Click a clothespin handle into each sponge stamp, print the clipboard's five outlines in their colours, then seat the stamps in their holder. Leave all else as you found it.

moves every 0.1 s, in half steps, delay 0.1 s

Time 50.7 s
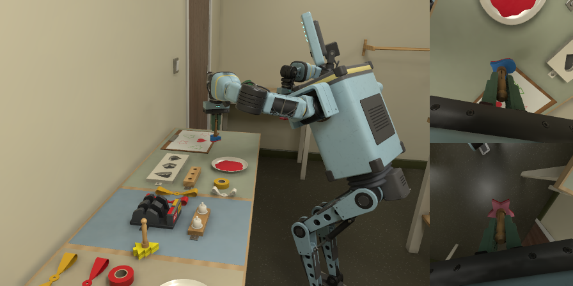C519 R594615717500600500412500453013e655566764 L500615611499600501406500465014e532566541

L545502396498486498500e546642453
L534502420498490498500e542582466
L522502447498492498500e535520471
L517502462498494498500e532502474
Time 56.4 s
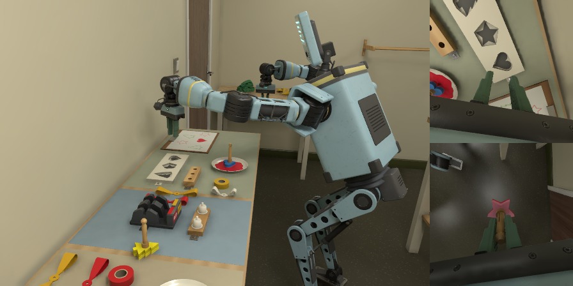C519 R565615737500600500401500516013e638567758 L453614582500600500430500571030e519572546

B508530535
B509532538
B509534540
B509536542
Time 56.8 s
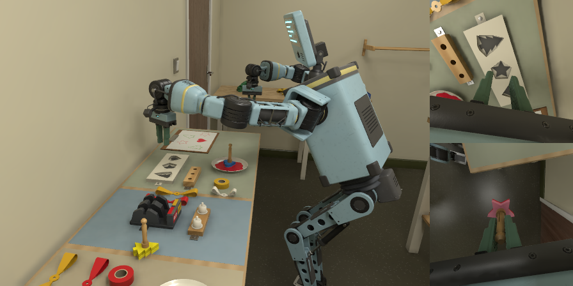C519 R543615719500600500400500505013e613567749 L447614554500600500423500564030e517572525

B510538544
B510539545
B510538545
B510538545
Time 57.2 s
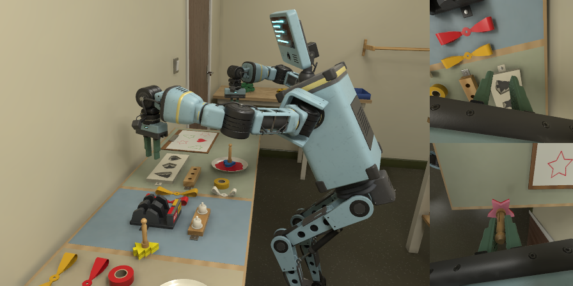C519 R518615694500600500400500492013e584567732 L445614518500600500415500553030e518572498

B510537544
B509536542
B509534540
B508533538
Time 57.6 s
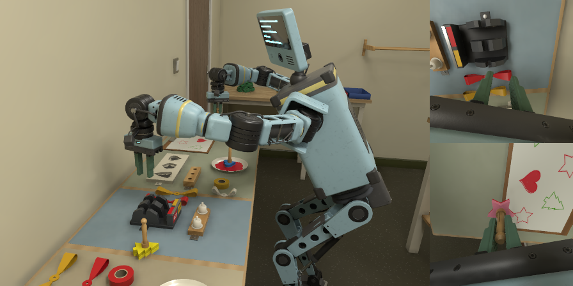C519 R496615665500600500402500479013e556567712 L447614481500600500409500541030e523572472

B508530535
B507527532
B507524528
B506521524
